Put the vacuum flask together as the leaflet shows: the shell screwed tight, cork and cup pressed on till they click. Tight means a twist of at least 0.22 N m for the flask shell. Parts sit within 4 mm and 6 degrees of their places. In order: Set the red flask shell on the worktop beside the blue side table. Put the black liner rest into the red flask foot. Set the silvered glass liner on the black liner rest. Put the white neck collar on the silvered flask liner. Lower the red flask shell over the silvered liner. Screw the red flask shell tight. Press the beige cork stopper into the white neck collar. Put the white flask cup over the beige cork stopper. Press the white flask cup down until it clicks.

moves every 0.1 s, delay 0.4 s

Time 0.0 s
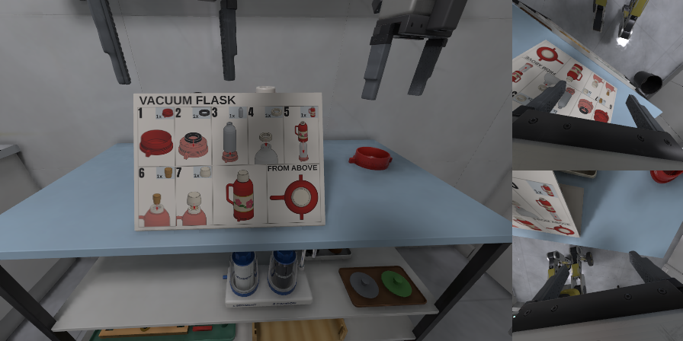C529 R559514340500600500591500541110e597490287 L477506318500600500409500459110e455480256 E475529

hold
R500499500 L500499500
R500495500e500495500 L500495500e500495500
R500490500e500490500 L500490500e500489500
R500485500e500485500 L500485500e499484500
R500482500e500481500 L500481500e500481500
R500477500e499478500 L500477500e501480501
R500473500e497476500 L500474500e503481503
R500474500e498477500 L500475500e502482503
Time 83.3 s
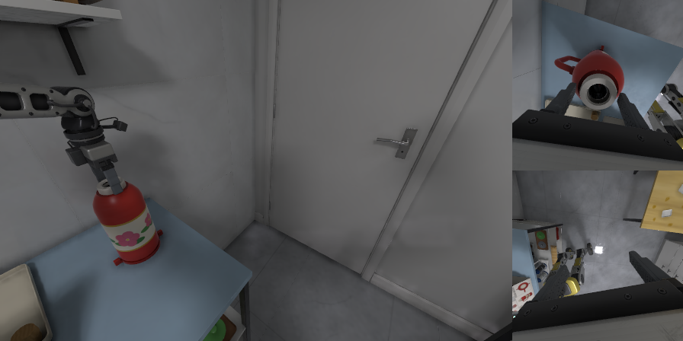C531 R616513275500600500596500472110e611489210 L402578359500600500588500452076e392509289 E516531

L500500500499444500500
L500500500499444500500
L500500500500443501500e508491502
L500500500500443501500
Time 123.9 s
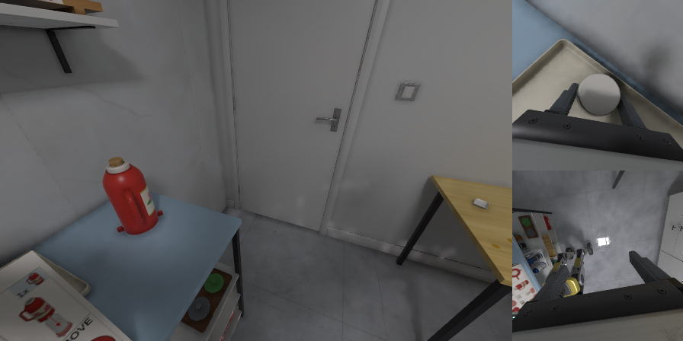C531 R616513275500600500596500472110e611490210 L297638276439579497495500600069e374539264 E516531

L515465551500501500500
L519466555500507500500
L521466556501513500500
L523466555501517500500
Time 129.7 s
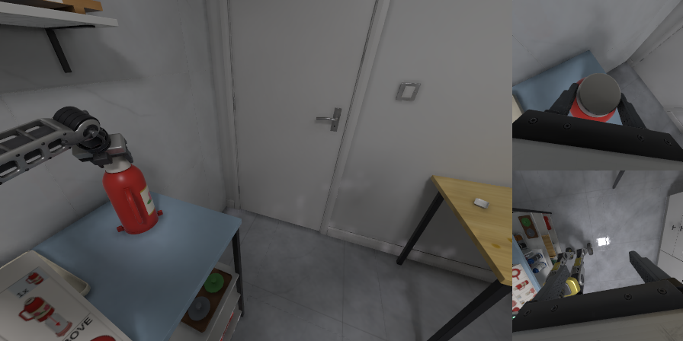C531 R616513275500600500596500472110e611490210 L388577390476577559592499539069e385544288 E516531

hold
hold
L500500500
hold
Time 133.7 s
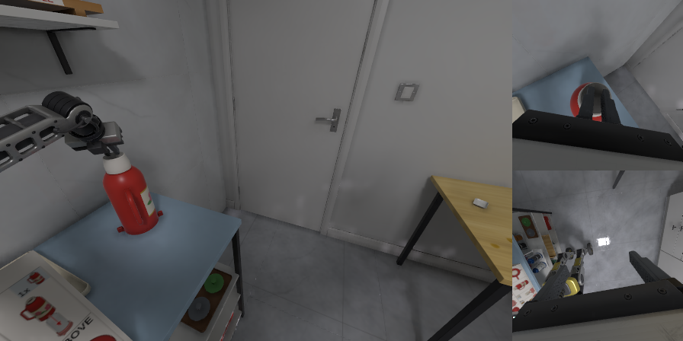C531 R616513275500600500596500472110e610490211 L388567391475574562592498539014e384543289 E516531

L498504503499500500500
hold
hold
hold
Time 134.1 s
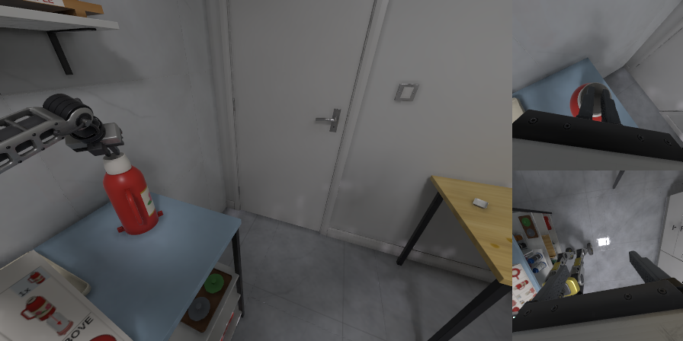C531 R616514275500600500596500472110e610490211 L387568391475573563592498539014e384543289 E516531

L500505501499500499500
hold
hold
L500498500
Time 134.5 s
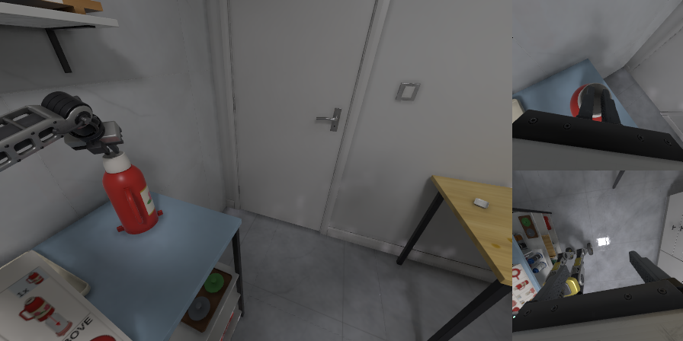C531 R616513275500600500596500472110e611490210 L388567391474573563592499539014e384543288 E516531

L501491497
L504481489
L508473478500500500540
L513470466500500500540
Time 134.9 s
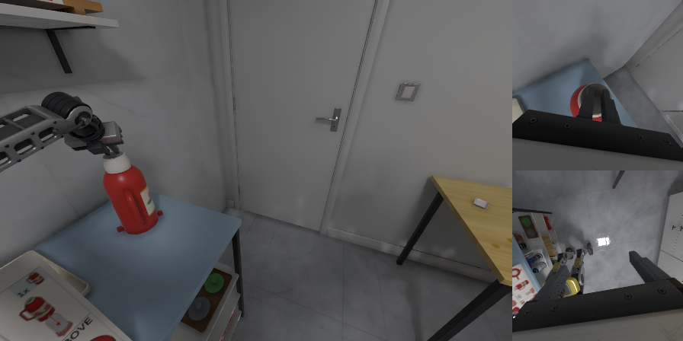C531 R616513275500600500596500472110e611490210 L388567391475573563592498539014e384543288 E516531

L516474459500500500540
L517485459500500500540
L516496464500500500540
L512505475500500499540
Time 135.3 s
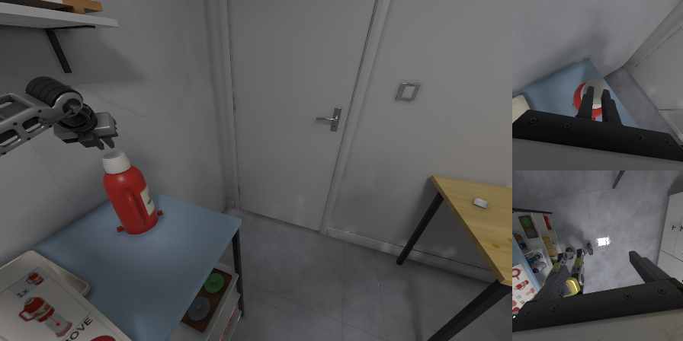C531 R616513275500600500596500472110e611490210 L390559384475574563592498539031e383541285 E516531

L508509486499500499540
L504508494499500500539
hold
hold
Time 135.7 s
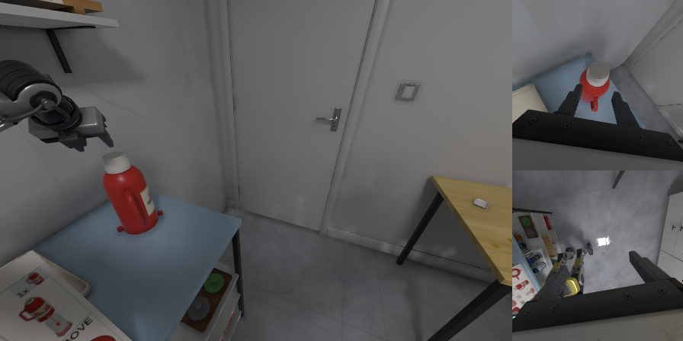C531 R616513275500600500596500472110e611490210 L397553368474573563592498539056e377536275 E516531

hold
hold
hold
hold
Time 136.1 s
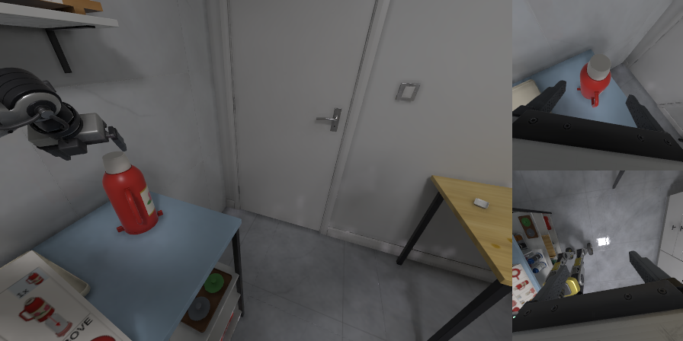C531 R616513275500600500596500472110e611490210 L398556366475573563592498539110e376535271 E516531

hold
hold
hold
hold
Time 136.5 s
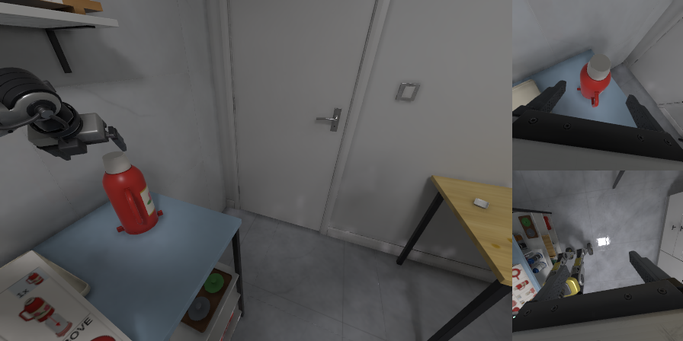C531 R616513275500600500596500472110e611490210 L398556366475573563592498539110e376535271 E516531

hold
hold
hold
hold
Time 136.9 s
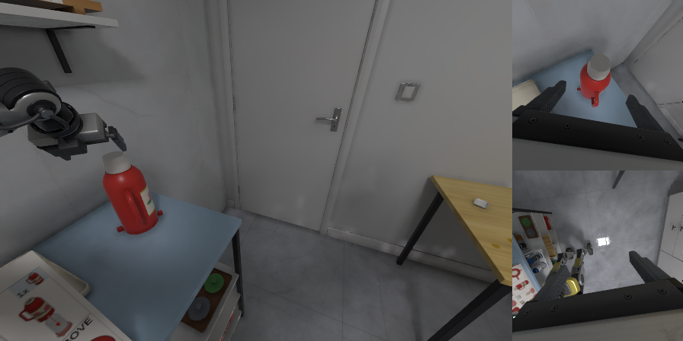C531 R616513275500600500596500472110e611490210 L398556366475573563592498539110e376535271 E516531

done
